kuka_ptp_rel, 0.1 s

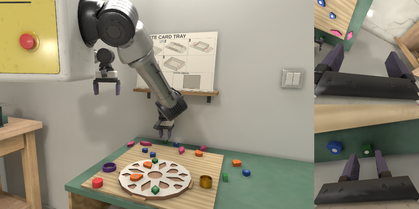R joints 35 27 -32 58 34 -74 25, 603 -362 903, 16 -5 -99, 26 97 0, 37. L joints 73 7 -82 97 74 -98 88, 443 -76 1166, 0 0 -100, 0 100 0, 94. Torso joints 551. Base. Camera -552 -378 1290, 98 6 -18, 6 -100 1

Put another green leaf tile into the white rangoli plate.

R: PTP_REL {A1 -0.14, A2 0.11, A3 0.04, A4 0.25, A5 0.15, A6 0.22, A7 -0.36}
